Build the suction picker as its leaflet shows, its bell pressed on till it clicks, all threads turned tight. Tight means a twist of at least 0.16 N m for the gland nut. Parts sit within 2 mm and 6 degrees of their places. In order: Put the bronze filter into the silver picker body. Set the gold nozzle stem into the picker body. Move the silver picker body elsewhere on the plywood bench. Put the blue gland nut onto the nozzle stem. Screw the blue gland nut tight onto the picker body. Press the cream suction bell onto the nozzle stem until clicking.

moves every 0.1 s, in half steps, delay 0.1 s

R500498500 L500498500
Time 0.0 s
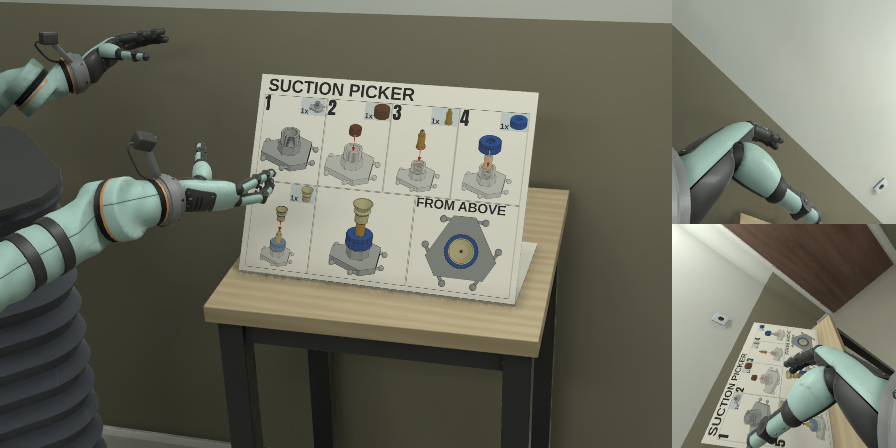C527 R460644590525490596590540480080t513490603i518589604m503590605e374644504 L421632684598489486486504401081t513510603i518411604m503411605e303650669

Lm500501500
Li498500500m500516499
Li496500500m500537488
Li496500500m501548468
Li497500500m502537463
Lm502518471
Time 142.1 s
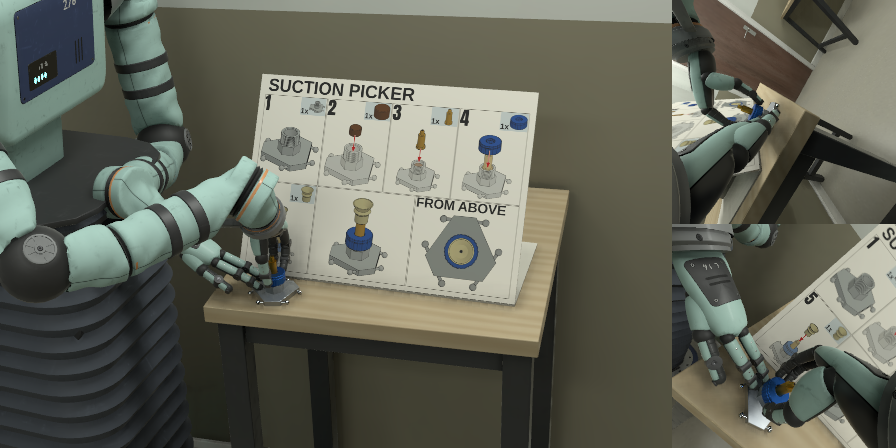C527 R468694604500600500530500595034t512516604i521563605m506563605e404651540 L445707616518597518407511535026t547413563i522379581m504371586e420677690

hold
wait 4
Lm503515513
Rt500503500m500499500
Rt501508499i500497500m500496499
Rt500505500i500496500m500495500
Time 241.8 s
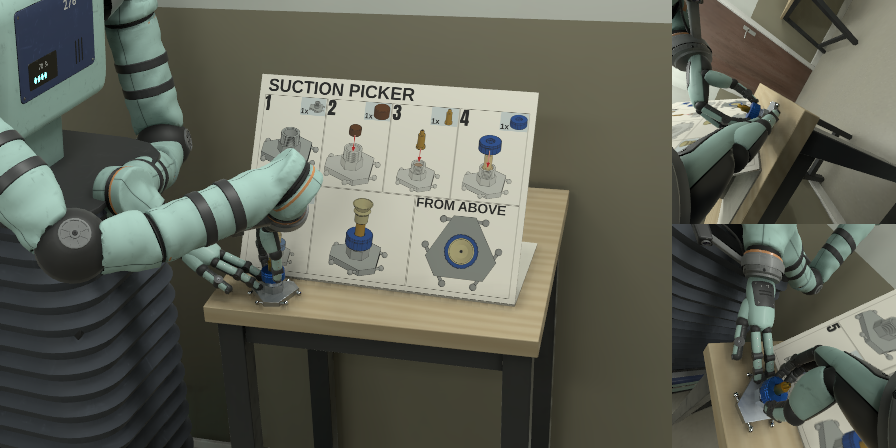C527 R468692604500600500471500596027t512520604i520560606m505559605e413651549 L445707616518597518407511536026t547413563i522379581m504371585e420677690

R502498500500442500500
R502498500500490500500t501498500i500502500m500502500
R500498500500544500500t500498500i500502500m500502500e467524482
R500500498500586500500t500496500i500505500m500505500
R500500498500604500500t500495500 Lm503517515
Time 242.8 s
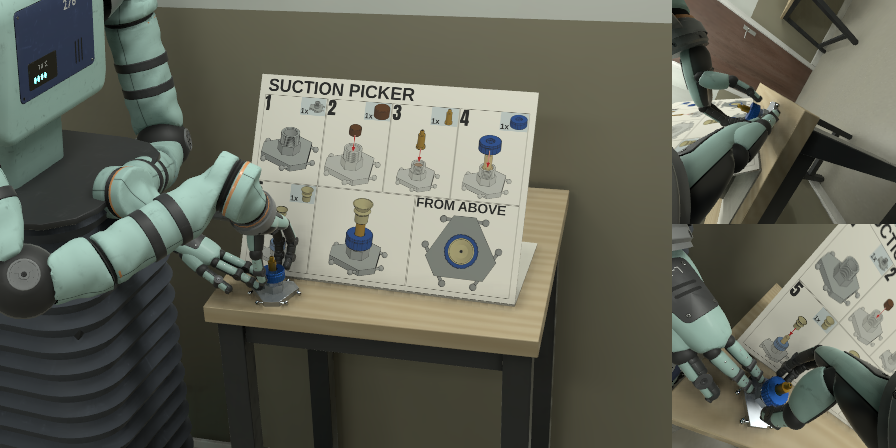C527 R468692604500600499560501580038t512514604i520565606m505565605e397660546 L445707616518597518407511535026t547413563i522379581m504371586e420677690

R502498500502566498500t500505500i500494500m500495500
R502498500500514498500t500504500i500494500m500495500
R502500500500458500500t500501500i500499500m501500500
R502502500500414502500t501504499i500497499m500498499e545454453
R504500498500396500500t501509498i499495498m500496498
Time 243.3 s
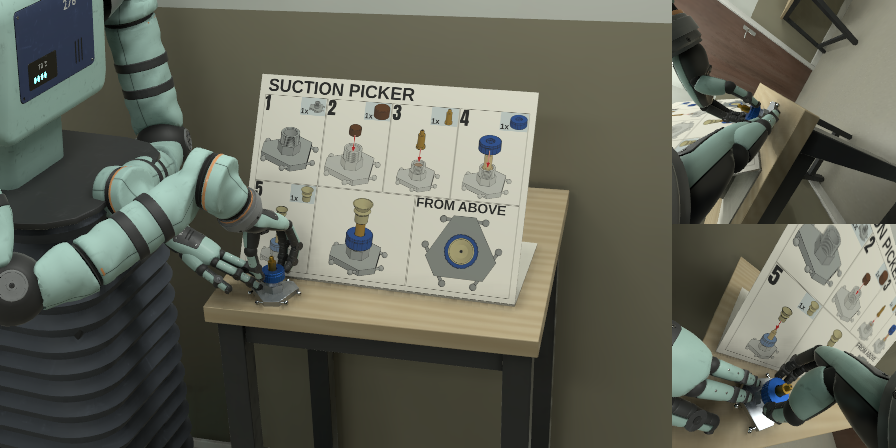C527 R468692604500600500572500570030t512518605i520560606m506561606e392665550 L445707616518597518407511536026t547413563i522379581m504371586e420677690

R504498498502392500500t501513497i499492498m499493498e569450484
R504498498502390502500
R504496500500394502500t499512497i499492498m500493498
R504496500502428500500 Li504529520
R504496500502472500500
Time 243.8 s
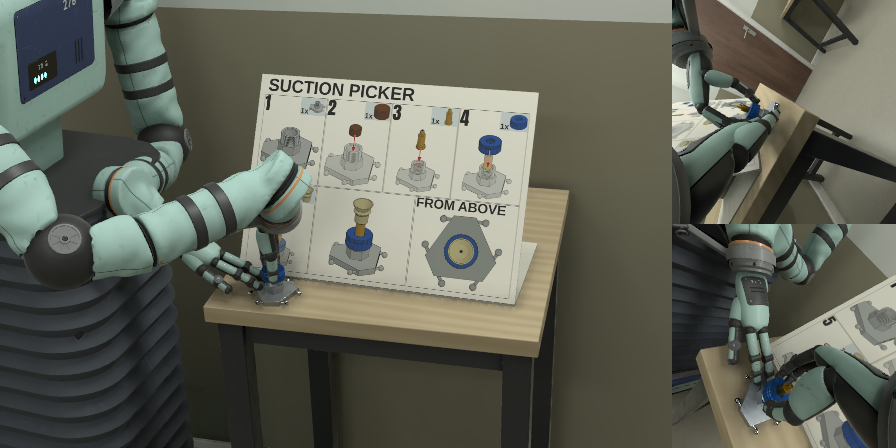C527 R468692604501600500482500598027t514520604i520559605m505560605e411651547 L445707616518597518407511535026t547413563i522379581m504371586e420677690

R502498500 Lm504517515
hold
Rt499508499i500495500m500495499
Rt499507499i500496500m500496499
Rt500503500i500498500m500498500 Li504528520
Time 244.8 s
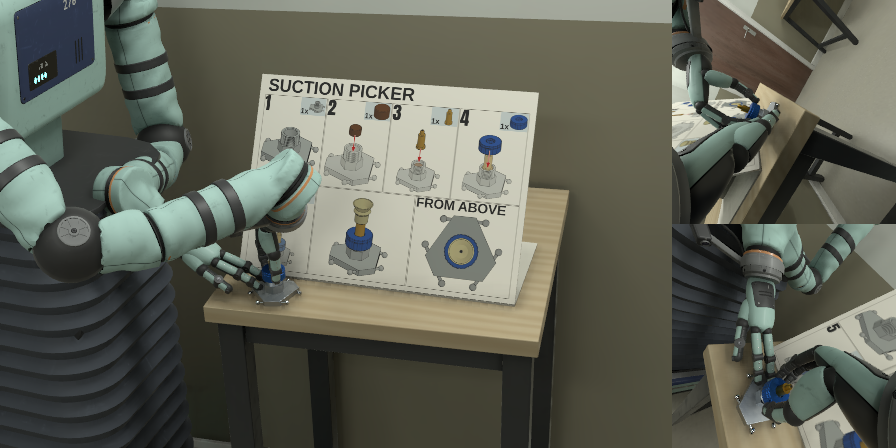C527 R468692604501600500476500597031t513518605i520561606m506562605e413650548 L445707616518597518407511535025t547413563i523379581m504371586e420677690

Rt500496500i500505500m500504500
Rt500496500
hold
Lm504516514
R502500500500468502500
R502500500500424502500e554470541
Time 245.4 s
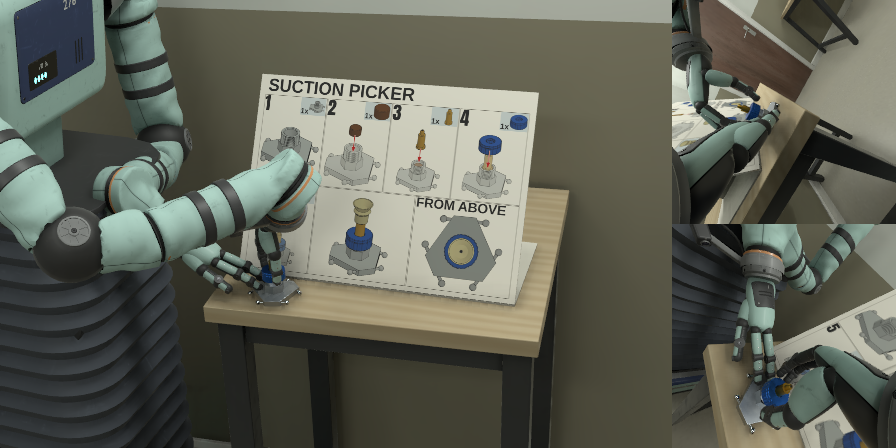C527 R468692604501600500476500597040t513513604i520566606m506566605e413650548 L445707616518597518407511535025t547413563i523379581m504371586e420677690

R504498500500432500500
R504498500500470500500
hold
hold
R500498500498500500500
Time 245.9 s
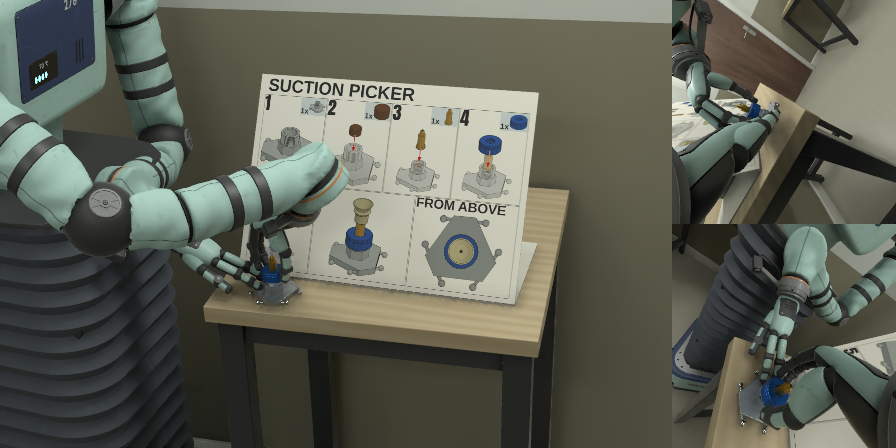C527 R468692604500600501439499579040t513513604i520566606m506566605e422645554 L445707616518597518407511535026t547413563i523379581m504371586e420677690

R502500500
Rt500502500i500499500m500499500
R504498500t500506500i500497500m500497500
Rt500504500i500496500m500496500
Rt500504500i500494500m500495500
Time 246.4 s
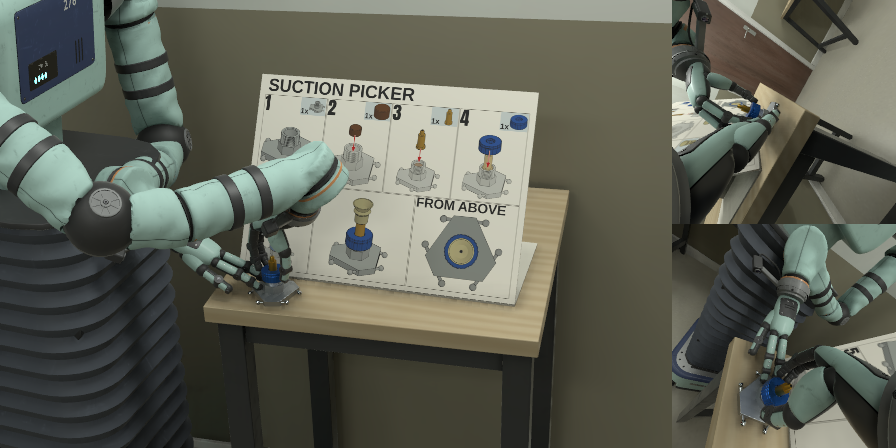C527 R468692604500600500439500579038t513514604i520565606m505565605e422645554 L445707616518597518407511535026t547413563i523379581m504371586e420677690

Rt500504500i500494500m500495500
Ri500494500m500495500 Lm504516515
R502500498t500503500i500499500m500499500
Ri500497499m500499499
Rt500506499i499496499m500497499 Lm504515514
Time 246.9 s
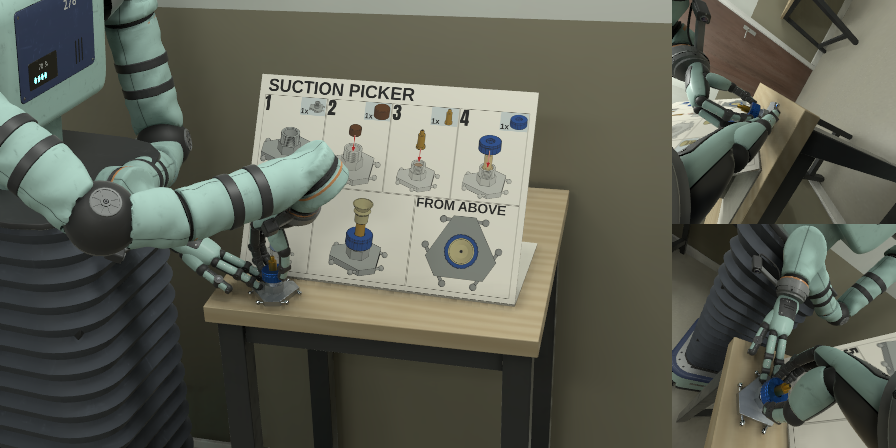C527 R468692604500600500439500579029t513518604i520560606m505560606e422645554 L445707616518597518407511535026t547413563i523379581m504371586e420677690

Rt501510498i499493498m500494498
hold
Rt501510498i499493499m500494499
Ri499493499
R502502498 Lm504516514
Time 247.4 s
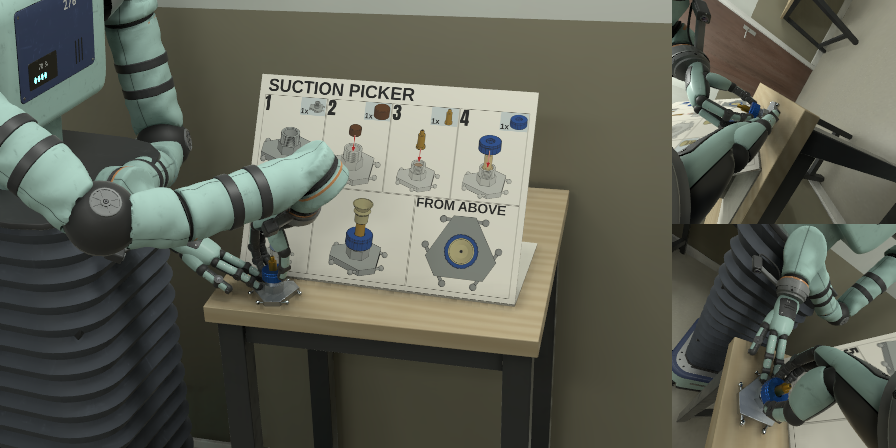C527 R468692604500600500439500579027t513519604i520559605m506559605e422645554 L445707616518597518407511535026t547413563i523379580m504371585e420677690

hold
Li504529520
hold
hold
R502500500500514500500
R502500500500532500500
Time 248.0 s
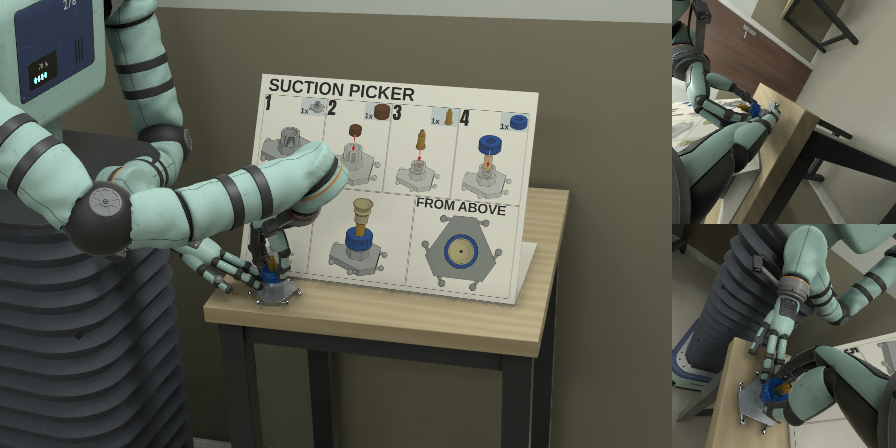C527 R468692604500600500440500580027t513519604i520559606m506559605e422645554 L445707616518597518407511535026t547413563i523379581m504371586e420677690

R502502498502554500500
R502502498502574500500
R500502498500582500500 Lm504516513
R502502498500582500500e437536476
R502502498502582500500
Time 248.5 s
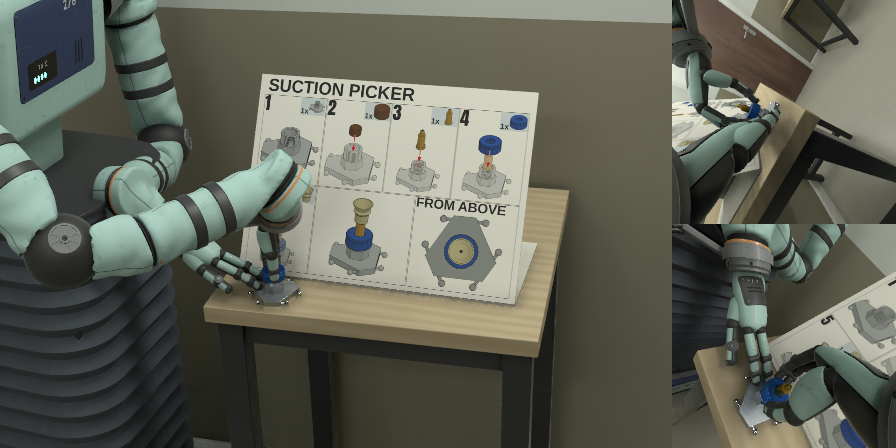C527 R468692604500600499498501600027t512519604i520559606m506559606e411651546 L445707616518597518407511535026t547413563i523379581m504371585e420677690

R502502498502582500500 Lm504516514
R502502500500582500500e446536501 Li504528520m504517514
R502502500500582500500
R502502500500584500500
R502502500500578500500e460542540
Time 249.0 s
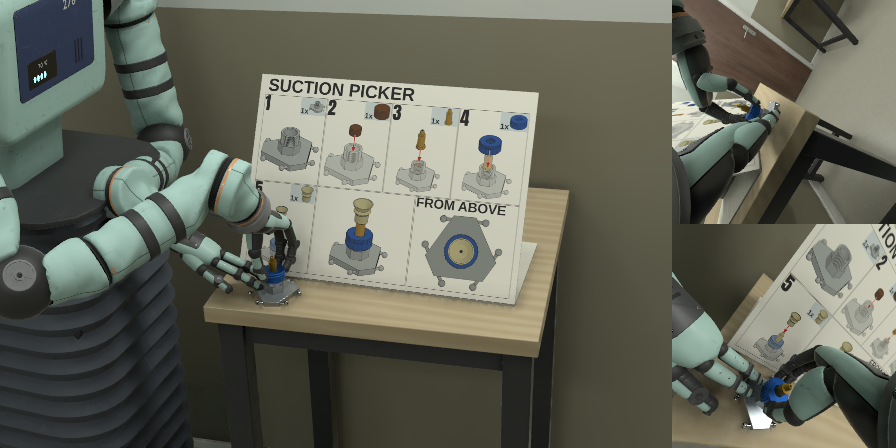C527 R468692604500600500569500572027t513519604i520559606m506559606e396660545 L445707616518597518407511535026t547413563i523379581m504371585e420677690

R502500498500548498500
Lm504517515
hold
Lm503517515
Rt502510498
Rt502508499i499495499m500496499
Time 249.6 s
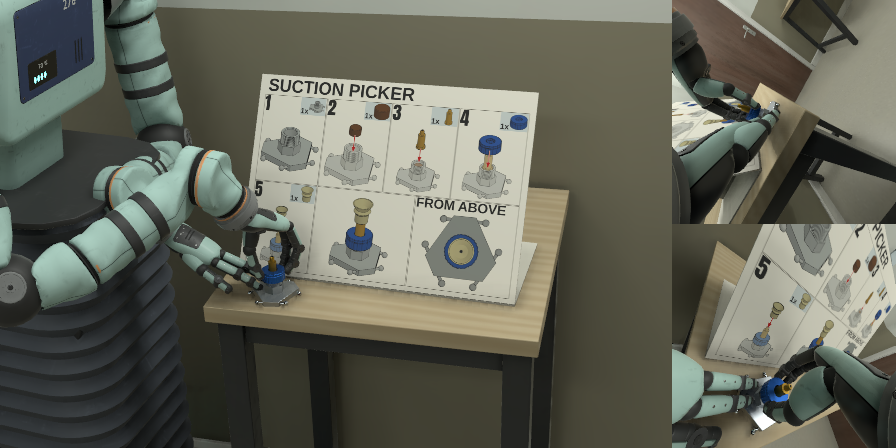C527 R468692604501600500587499549027t513519604i520559606m506559606e390666551 L445707616518597518407511535026t547413563i523379581m504371585e420677690

Rt500503500i500498500m500499500
Rt499500500i500501500m500501500
Rt500499500i500501500
Rt500498500i500502500m500502500
Rt500498500i500503500m500503500
Rt500494500i500507500m500506500
Rt500495500
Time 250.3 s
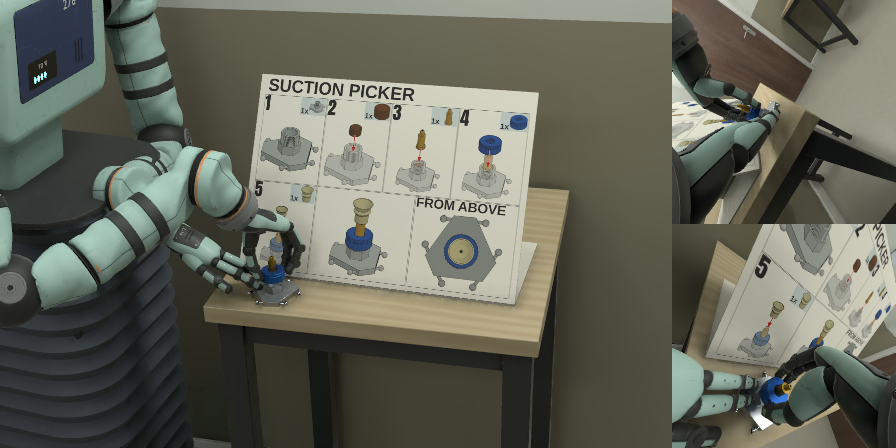C527 R468692604501600500587499549033t513516605i521562606m506562606e390666551 L445707616518597518407511535026t547413563i523379581m504371585e420677690

Rt500497500i499504500
Lm503517515
Ri499499500
R502500500500496500500
R502498498500482502500
R502498498500446502500
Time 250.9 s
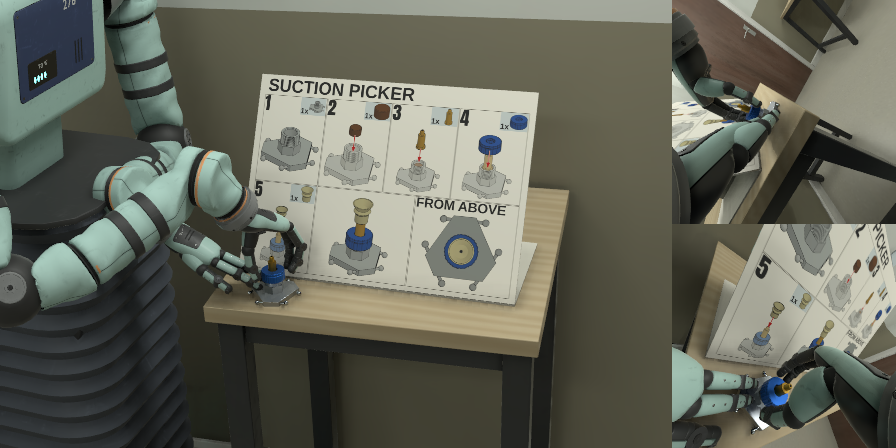C527 R468692604501600500586499550041t513513605i520566606m506567606e391666551 L445707616518597518407511535026t547413563i523379581m504371585e420677690

R504500498500410502500e547454457 Lm503517516
R504500498502396502500
R504498500502392500500e566452494 Lm503517515
R504498498502392500500
R504498500502392502500t500503500i500496500m500496500
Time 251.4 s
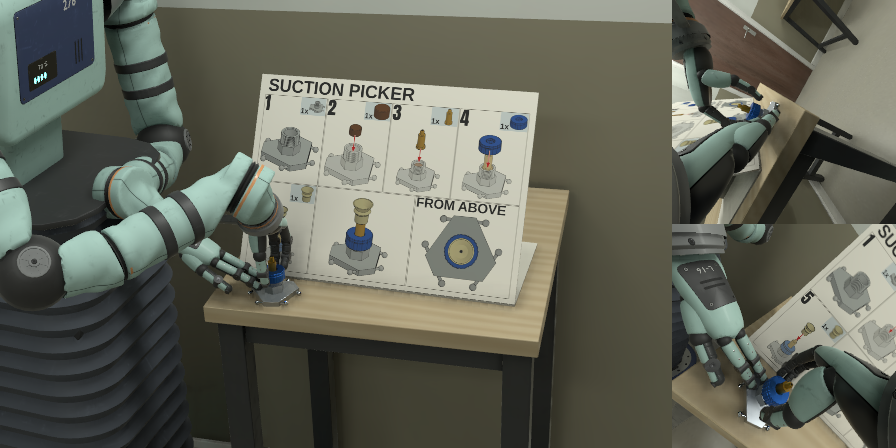C527 R468692603501600499524500597041t513513605i520566606m506567606e403655544 L445707616518597518407511535026t547413563i522379581m503371586e420677690

R504498500500392502500t500509500i500494500m500494500
R504498500500400502500t500505500i500494500 Lm503516514
R502498500500444502500t500505500i500493500m500494500
R502498500500500500500t500504500i500499499m500499499
R502498498498554500500e464528474
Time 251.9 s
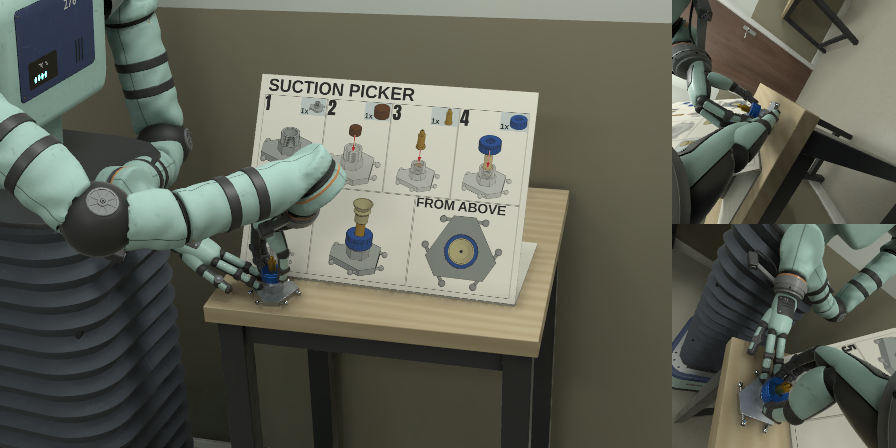C527 R468692604500600501442499581030t513518605i520561606m506562606e421644552 L445707616519597518407511536026t547413563i523379581m504371586e420677690

R500500498498590500500t500505499i500495499m500496499
R500500498500604500500t501509497i499490498m500493498 Lm503516514
R502500498502608500500t502513497i499489498m499491498 Li504528520
R502500498502608500500t503513497e425542481 Lm504516513
R502500500500608500500t502509498i499493499m499495499
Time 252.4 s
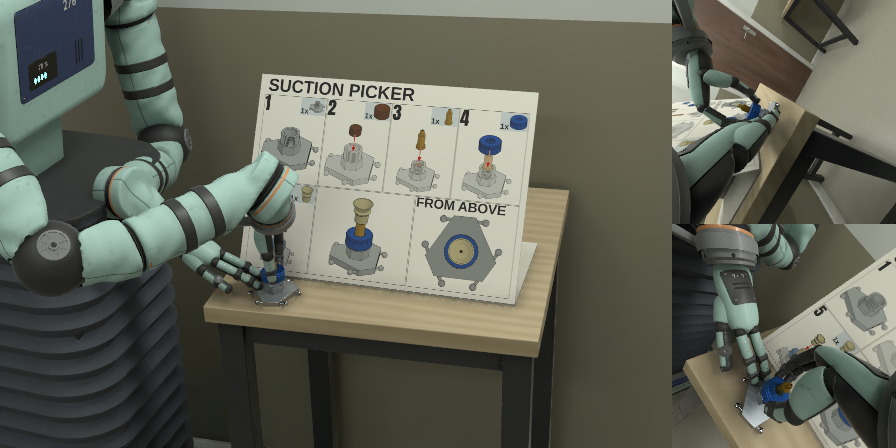C527 R468692604500600499517501599027t512520604i520560606m506560605e406653543 L445707616518597518407511535026t547413563i522379581m504371586e420677690

R502500500500608498500t500503500i500498500m500499500e439550522 Lm503517514
R502498500502600498500t499500500i500501500m501502500
R502498500500556498500t499499500i500502500m501503500
R502500500498500498500t500498500i500502500m501503500
R502502500500446500500t501498500i500503500m500503500
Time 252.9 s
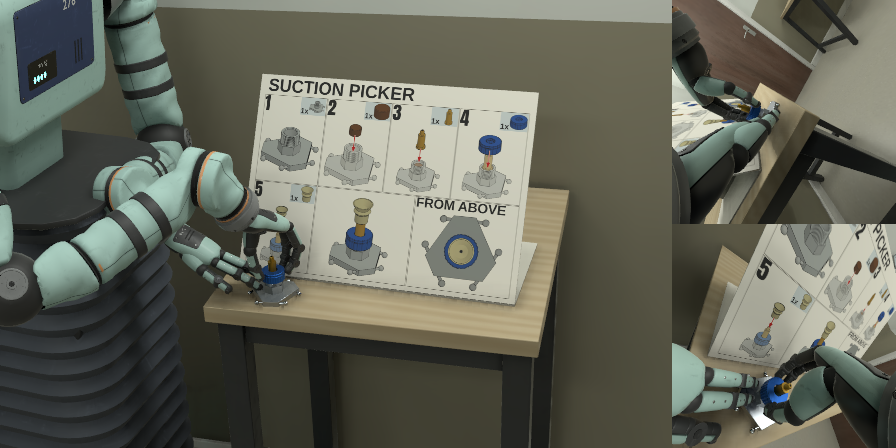C527 R468692603500600500586500551030t511518605i521561606m506562605e392664548 L445707616518597518407511535026t547413563i522379581m504371585e420677690

R504500498500410502500t501495500i500505500m500505500e546452461
R504498498500396502500m500503500
R504498500502392500500i499503500m500502500e568454498 Lm503517515
R504498500502390502500
R504498500500390502500t501504500i499496500m499497500
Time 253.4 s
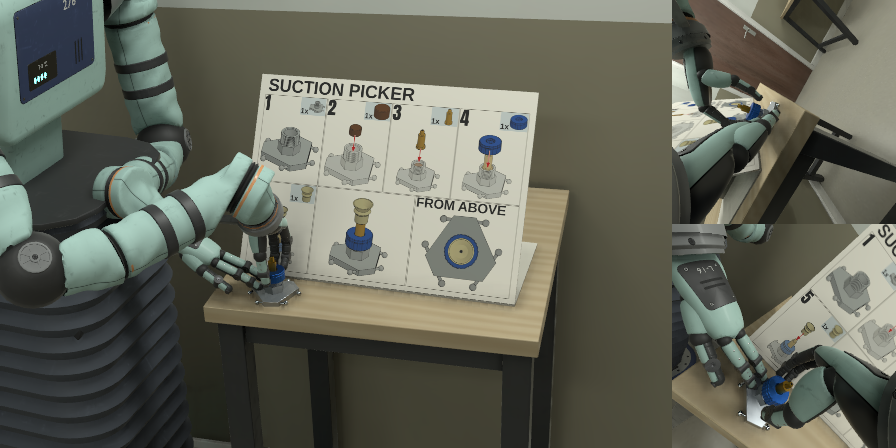C527 R468692603501600500524500597040t512513605i521566606m506566606e404653542 L445707616518597518407511535026t547413563i522379581m503371585e420677690

R502498500500390500500t501506500i500494500m499494500
R502498502500400502500
R504496502500446502500t500505500i500494500m500494500
R502496500500500502500t500504500i500494500m500501500 Lm504517515
R500500498500552500500t500502500i500497500m500499500e464526474
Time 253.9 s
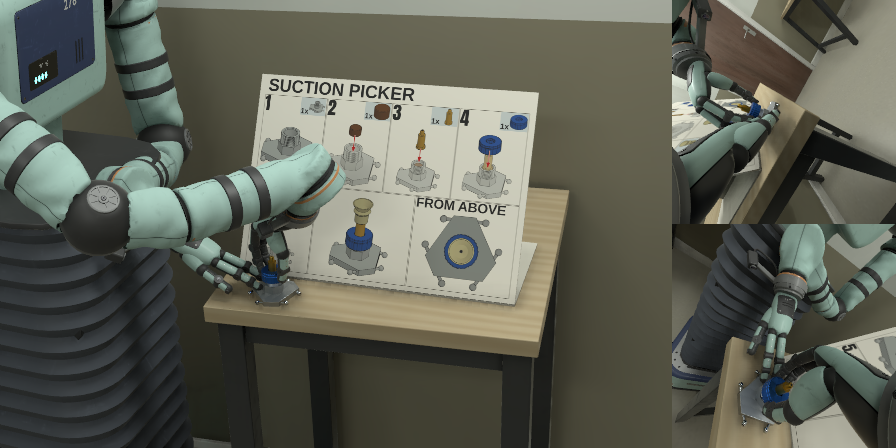C527 R468692604500600500442500582030t513518605i520561606m505561606e422643552 L445707616518597518407511536026t547413563i522379581m504371586e420677690

R502500498500590500500t500505499i500496499m500496499
R502500498500604500500t501510497i499494498m500493498
R502500498500606500500t502513496i498492497m500492497e424540463
R502500500500608500500t502512497i498491498
R502498500500608498500t501509498i499494498m500495498e434542494 Li504529520
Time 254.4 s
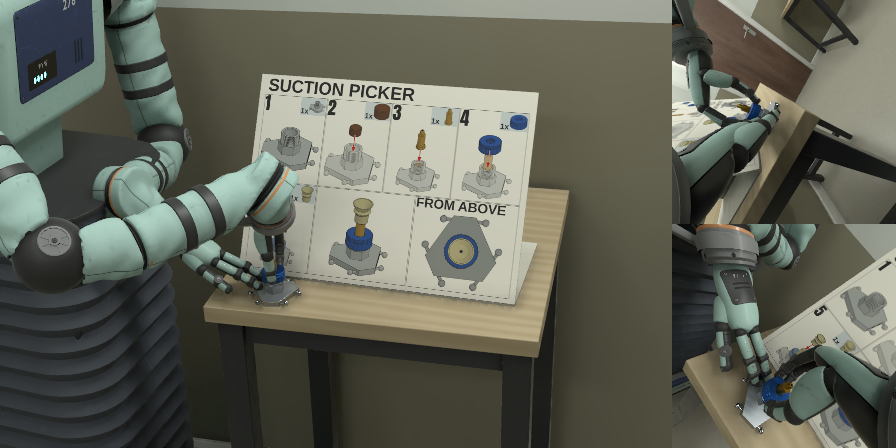C527 R468692604500600499517501599027t513521604i521560606m505561605e406651542 L445707616518597518407511535026t547413563i522379581m504371585e420677690

R502498500502608498500t500503500i500498500m500499500
R504498500502600498500t499499500i500501500m500501500e450552537
R504498498500554498500t499499500i500502500m500502500
R502498500500500500500t500499500i500502500m500503500
R502500502498448500500t500498500i500502500m500503500
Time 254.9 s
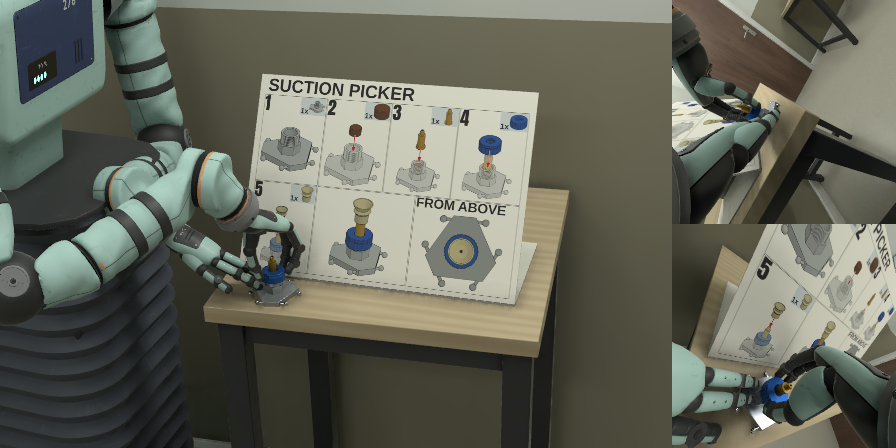C527 R468692603500600500586499551030t512518604i521561606m505561605e393662546 L445707616518597518407511535026t547413563i522379581m504371585e420677690

R502502500498410500500t500495500i500506500m500505500e546450463
R504502498500394502500t500494500i499505500m500503500
R504498498502390502500t500496500i499503500e566454500
R504496498502390502500
R504498502502392502500t500504500i500497500m500497500
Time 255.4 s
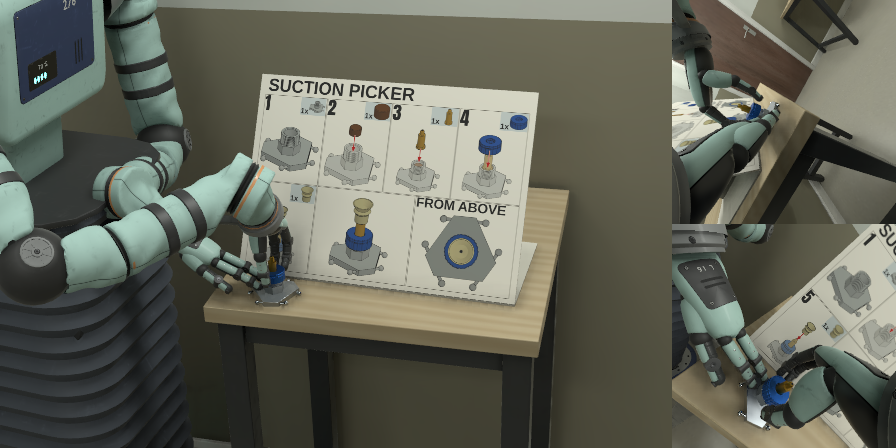C527 R468693603500600499524500597040t512513604i520567606m505566605e405651540 L445707616518597518407511535026t547413563i522379581m504371586e420677690

R502498502500392502500t500506500i500491500m500492500
R502498500500400500500i500490500m500495500 Li505528520m504518514
R504498500500444500500t500505500i500494500m500495500
R502498500500498502500t500504500i500499500m500501500
R500498498500552502500t500501500
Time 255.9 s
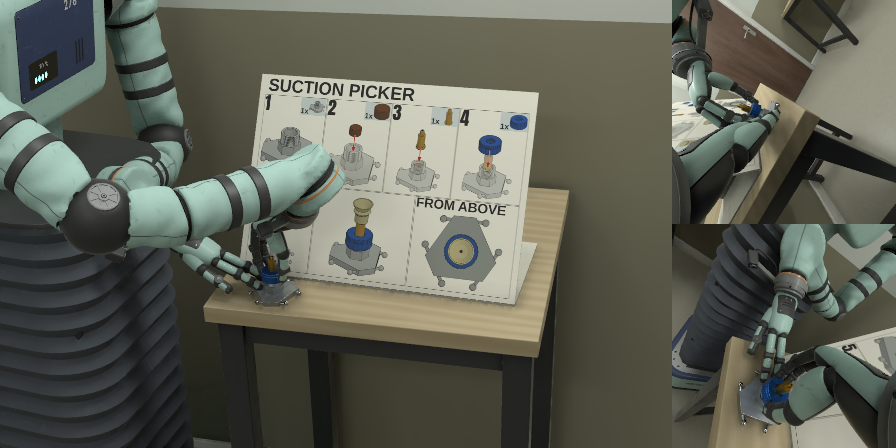C527 R468692604501600501442500582029t513519604i521561606m505561606e422642551 L445707616518597518407511535025t547413563i523379581m504372586e420677690

R500500498500590500500t501504499i499494499m500497499e437536452 Lm503519515
R502500498500604500500t502509498i499491498m500493498
R502498498500608500500t502513497i498490498m500491498 Li504528520
R502500500500610500500e428538472 Lm503519515
R502498500502602498500m500493498
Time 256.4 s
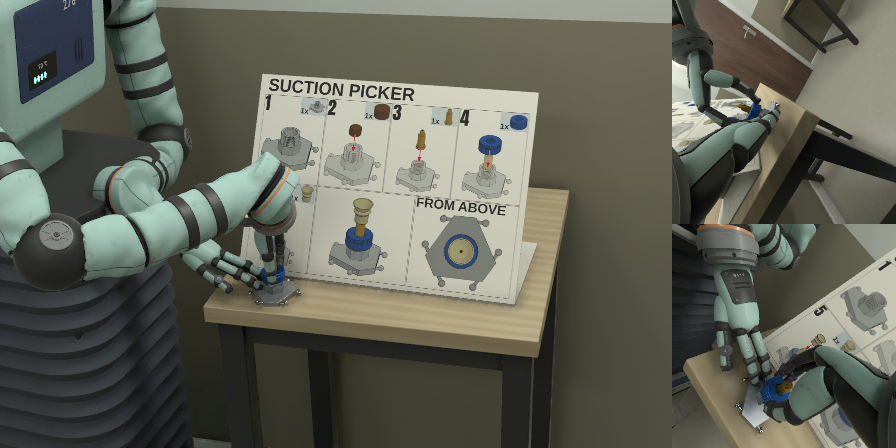C527 R468692604500600499517501599027t513520604i521560606m505561605e407649540 L445707616518597518407511535025t547413563i523379581m504372586e420677690

R502498498502562498500i499491498 Lm503519516
R502498498502520498500
hold
Lm503518516
R502498500500508500500t501509498i499493499m500495499 Li503529520
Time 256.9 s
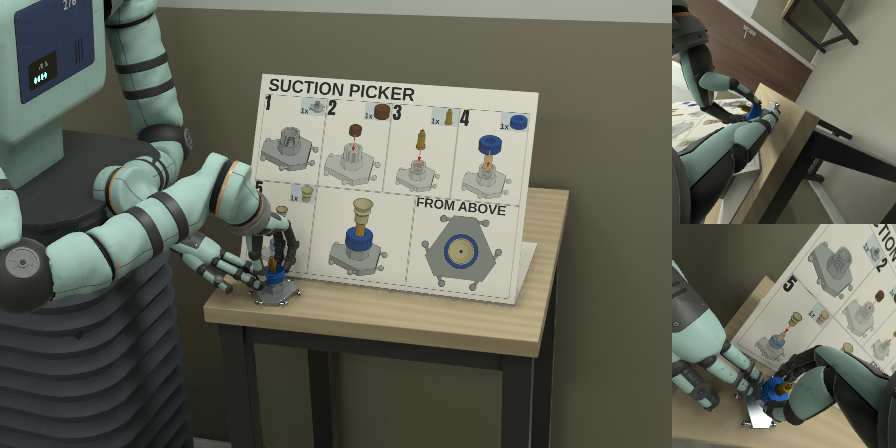C527 R468692604501600501561499579027t513520604i521559606m505560605e399655539 L445707616518597518407511535025t547413563i523379581m504372586e420677690

R502498500498546502500t500503500i499498500m500498500e479526519 Lm503517515
R502498500500578502500t500499500i500501500m500501500
R502498500500552498500t500499500i500502500m500501500
R502498500500502498500t501498500i500502500m500502500 Lm502518515
R502500500500448500500t501498500i500502500m500503500
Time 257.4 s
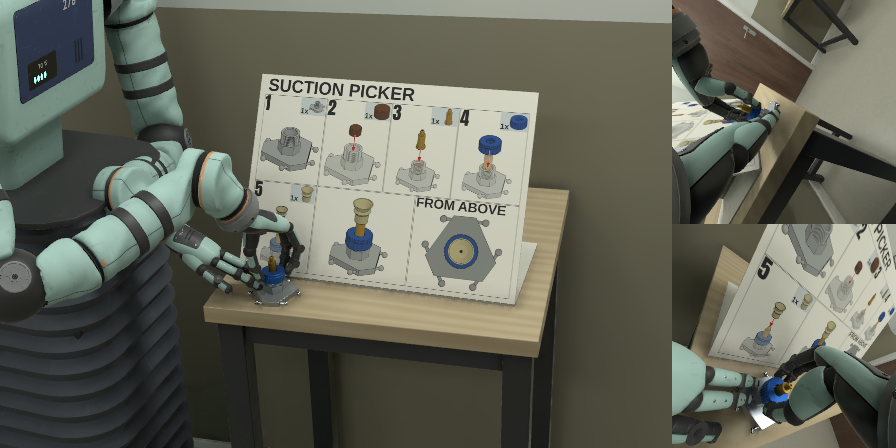C527 R468692603501600500586499551030t512518605i521561606m505561606e394660544 L445707616518597518407511535026t547413563i523379581m504371586e420677690

R502502500498408502500t501495500i500506500m500506500e546448465
R504500498500394502500t500495500i499505500m500504500
R504498500502392502500i499504499e564456504 Lm503517515
R504498500502392502500i499501499m500500499
R504498502502392502500t500504500i499494499m500496499
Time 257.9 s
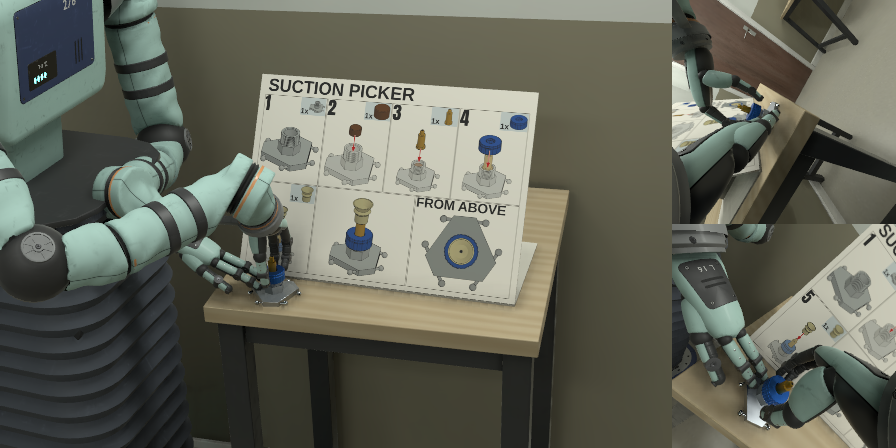C527 R468693603500600499524501597040t513513605i521566606m505566606e406649539 L445707616519597518407511536025t547413563i522379581m503372586e420677690

R504496502500392502500t500506500i500491500m500494500 Li504528520
R502496500500400500500i500495500m500495500
R502498500500444500500t500505500i500501500m500495500 Lm504517514
R502498500500498502500t500504500i500501500m500500499
R502498498500552502500t499500500i500499500m500499500
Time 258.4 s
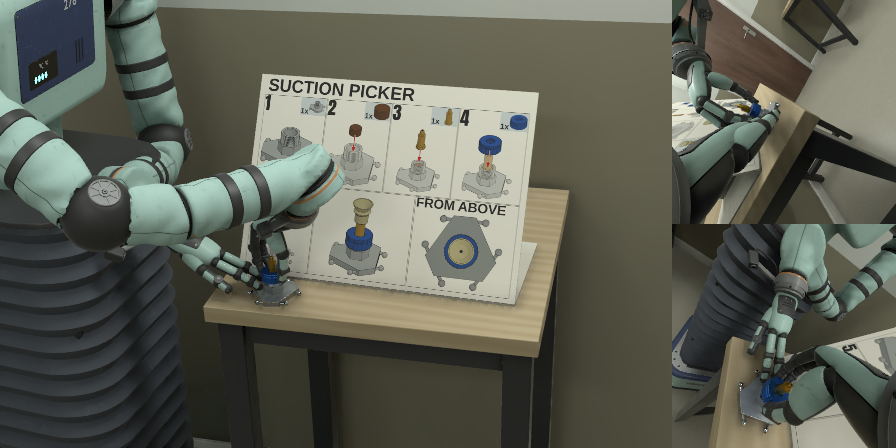C527 R468692604501600500442500581031t513518605i520561605m505561606e423641550 L445707616519597518407511536026t547413563i522379581m503371586e420677690

R500500498500592500500t500504499i500496500m500497499
R500500498500606500500t501508498i499494499m500494499e425538447
R502500498500608500500t501514497i499492499m500493498 Li504529520
R502500500500608500500t501512497i499493498m500492498
R502500500502608498500t500509498i499494499m500494498e437540486
